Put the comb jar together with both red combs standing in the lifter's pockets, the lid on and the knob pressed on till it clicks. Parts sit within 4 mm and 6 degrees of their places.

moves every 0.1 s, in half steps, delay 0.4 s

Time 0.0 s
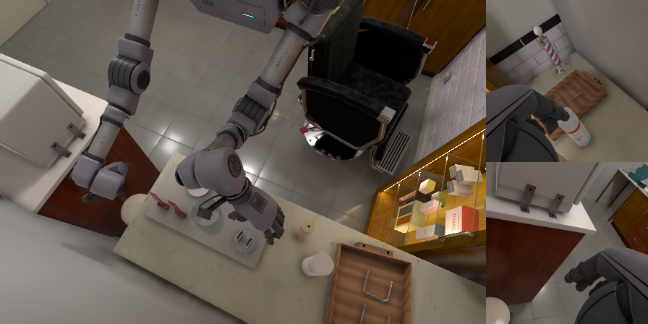C567 R389732327496599490456507590096t515488623i526605624m505606625r484606622l460602603e420652383 L507669278491599492411495546096t515512623i526395624m505394625r484394622l460398603e507666358

hold
R496492489495500502500
R492478474489500504500
R485458456479500508500
R478440442471500511500
R477426439468502514500
R476416441466502513500
R477410448463502514500
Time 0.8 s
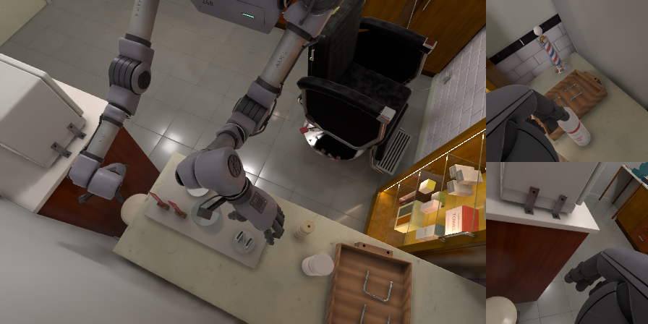C567 R387729324494599485456511589096t515488623i526605624m505606625r484606622l460602603e420653383 L507669278491599492411495546096t515512623i526395624m505394625r484394622l460398603e507666358

R479410458465502515500
R480404465465502515500
R482402472468502514500
R484398482468502514500
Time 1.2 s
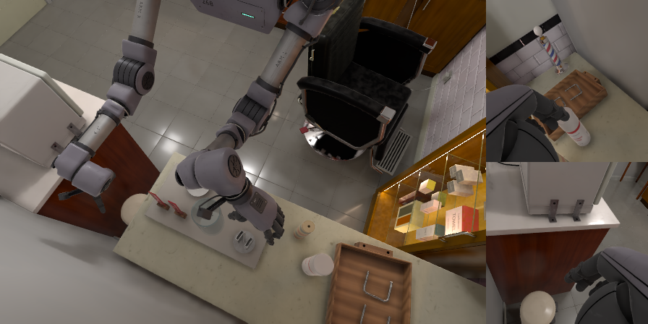C567 R382713310485591462455528585096t515488623i526605624m505606625r484606622l460602603e421656385 L507669278491599492411495546096t515512623i526395624m505394625r484394622l460398603e507666358

R488396488467502516500
R490408493470502513500
R494432499478500510500
R495458502486500507500
